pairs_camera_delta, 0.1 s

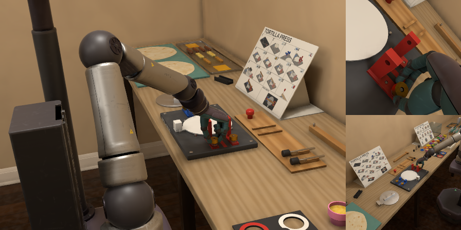R 134 78 1428, 6 92 38, 87 -24 44, 18, tips 15 31 124, 24 64 125, 6 63 124, -10 40 62, -21 40 56. Base. Camera 682, -7 -92 -39

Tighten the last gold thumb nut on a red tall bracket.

position x=+1 y=-2 z=+1 rotation rx=+2.2 ry=+28.0 rz=+11.0 grip=-15 thumb thumb_x=+3 thumb_y=+24 thumb_z=-9 index index_x=-2 index_y=-12 index_z=-4 middle middle_x=+0 middle_y=-11 middle_z=-4 ring ring_x=+0 ring_y=+0 ring_z=-3 little little_x=+0 little_y=+0 little_z=-1 | base forward=+0 left=+0 turn_left=+0.0
